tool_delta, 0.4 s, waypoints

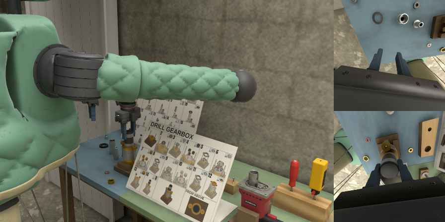R -162 585 1408, 1 100 0, 66 0 75, 41. L -358 565 1582, 0 100 0, 41 0 -91, 34. Base. Camera 762, 0 32 95, 100 -1 0

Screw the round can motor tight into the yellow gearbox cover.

R501500499501500603460 L500500500 B500500500
